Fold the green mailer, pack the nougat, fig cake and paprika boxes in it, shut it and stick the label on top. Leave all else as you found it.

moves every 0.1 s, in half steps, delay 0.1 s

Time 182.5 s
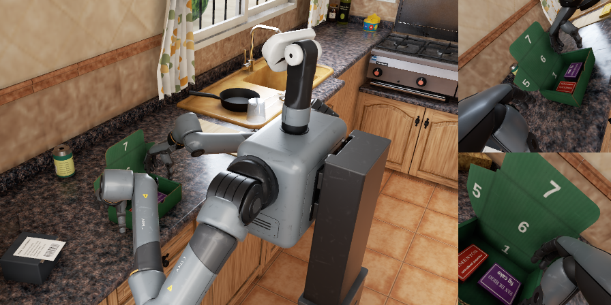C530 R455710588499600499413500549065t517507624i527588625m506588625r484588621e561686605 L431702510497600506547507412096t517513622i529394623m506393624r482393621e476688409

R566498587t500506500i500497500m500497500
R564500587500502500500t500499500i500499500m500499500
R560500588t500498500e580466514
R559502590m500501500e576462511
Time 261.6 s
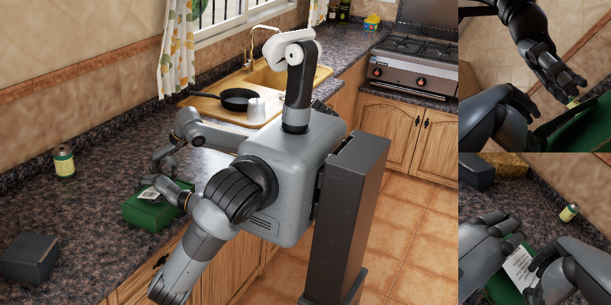C530 R457713572515598489405518527026t517525624i525568625m506568625r486568621e555694595 L444714558419550529545586476031t517477623i526430624m506429624r485429621e475705451

R498532490 L502504500
R500522498 L500500500501500504500
R502518500 L500500500
R502516500
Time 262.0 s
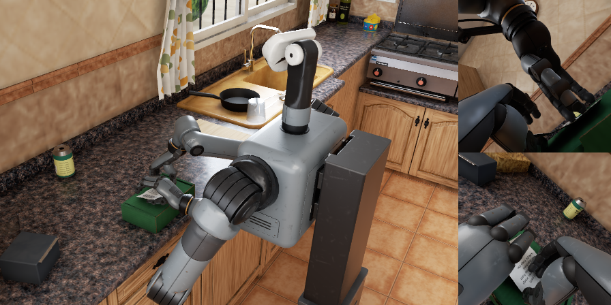C530 R457717571515598488405517527026t517525624i525568625m506568625r486568621e556696594 L444715558417547529542588477031t517478623i526430624m506429624r485429621e475705451

hold
R502510500i500501500
hold
L500500500t499500501
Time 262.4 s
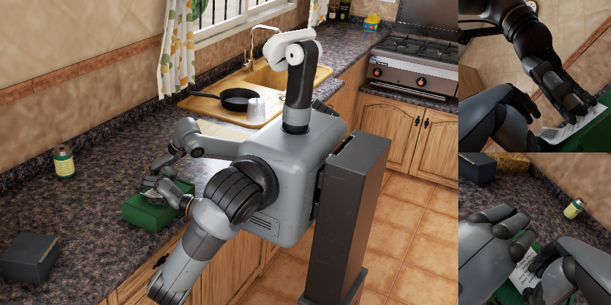C530 R457717571514598489405516527025t517525624i525567625m506567624r486568621e556696594 L444715558417547529542588477031t518478623i526430624m506429624r485429621e475705451

Ri500502500
Rm500502501
R504508499i500502500 Lt498499500
R513508493 L498504500
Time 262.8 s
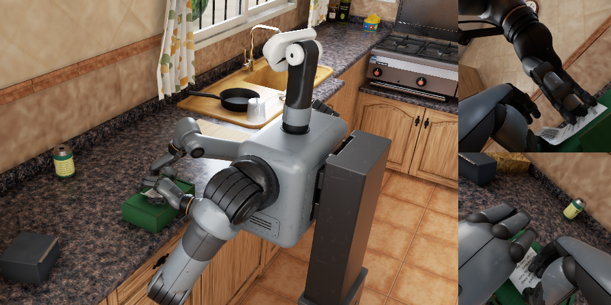C530 R457717571514598489405516527026t517525624i525568624m506568624r486568621e556696594 L445715558417547529542588477031t516477624i526430624m506429624r485429621e475705451

R524508487 L498508500t499500499
R531508482
R529508482m500502502 Lt501502500
R511506494i500501501 Lt501504500
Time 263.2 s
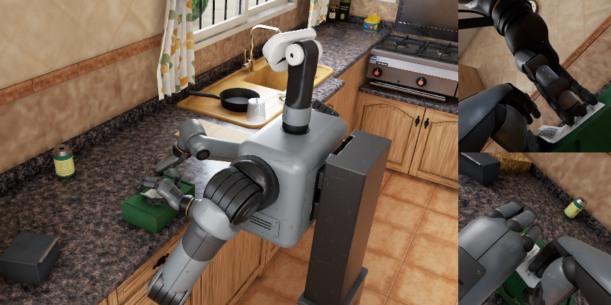C530 R462718568514598489405516527026t517525624i526569624m506568624r486568621e560697593 L445715558417547529542588477028t516474623i526430624m506429624r485429621e475705451

R493506505 Lt501504501
R478508513i500500501 Lt501505501
R467506521
R464506524i500504501m500505502 Lt500505501
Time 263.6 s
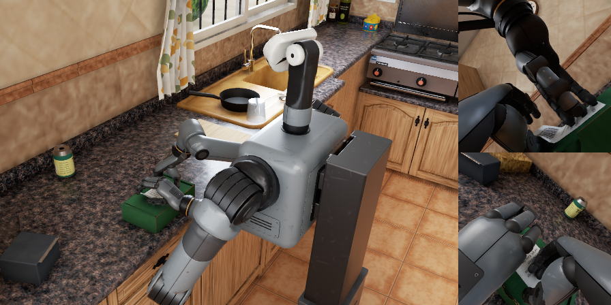C530 R459718570514598489405517527023t517525624i525565624m506565624r486568621e557696593 L445715558417547529542588477029t517475623i526430624m506429624r485429621e475705451

R464506522m500506502 Lt500506501
R467508511i501506501m500507502
R473508497
R491508485i501507501m500508502
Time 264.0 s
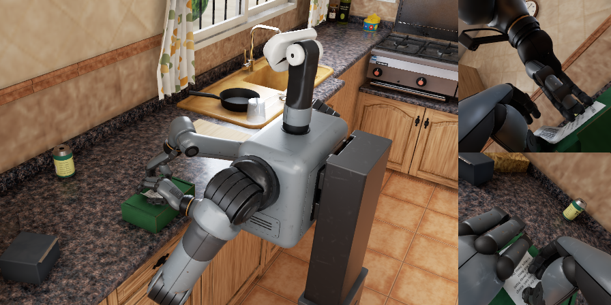C530 R452717572514598489405517527023t517525624i525565624m506566624r486568621e551695593 L445715558417547529542588477029t517475623i526430624m506429624r485429621e475705451

R508510480i501508501m500508502 Lt501507500
R520512478m500507502
R525512481
R518514488m500503502 Lt501507501
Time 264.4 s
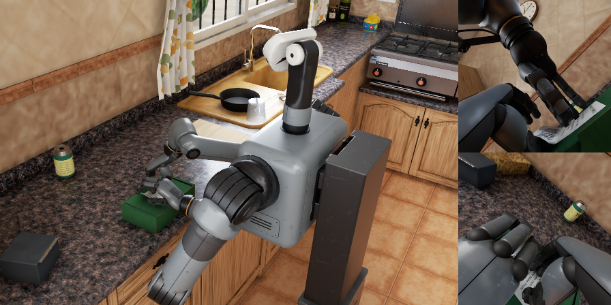C530 R455717569513599489405516527030t517526624i526572625m506572625r486568621e554696592 L445715558417547529542588477030t517476623i526430624m506429624r485429621e475705451

R509514494i500500501m500501502
Ri500498500m500500502 Lt500508501
Ri500497500m500499501
Rm500499501 Lt500508501
Ri500497500m500499501 L498502498
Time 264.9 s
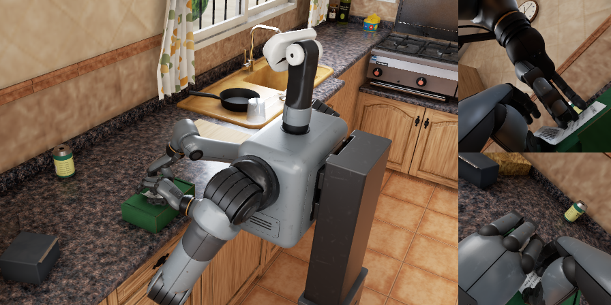C530 R455717568513599489405515527029t517525624i526571625m506571625r486568621e554696592 L445715558417547529542588477030t517476623i526430624m506429624r485429621e475705451

Rm500499501 L495498497t500508502
Ri500497499m500499501 L495498493
Rm500499501 L494500491t499507501
L494502491
